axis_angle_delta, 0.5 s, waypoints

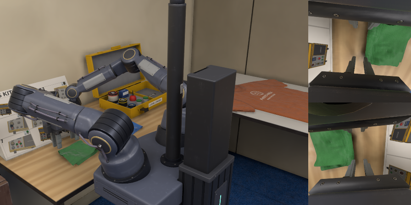R 571 -24 35, -7 14 -99, 100 0 -7, 24. L 569 77 34, -7 0 -100, -100 0 7, 24. Base. Camera -585 792 778, 58 -72 -38, -77 -63 0

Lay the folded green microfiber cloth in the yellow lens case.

right position: -1.2 1.6 5.5; rotation: -0.69 -0.72 0.02 5.5; gripper: 4.6
left position: -2.3 3.5 7.7; rotation: -0.01 -1.00 0.00 3.8; gripper: 4.6
base: 0.0 0.0 0.0
